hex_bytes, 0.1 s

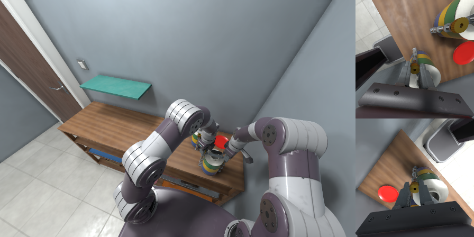R 295 665 327, 0 100 1, -79 1 -61, 24. L 160 662 370, 1 100 0, 80 0 60, 24. Base. Camera 868, 0 71 70, 100 0 0

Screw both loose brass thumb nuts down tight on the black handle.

80A8038007FE803847962804805800801800848A3B800800800
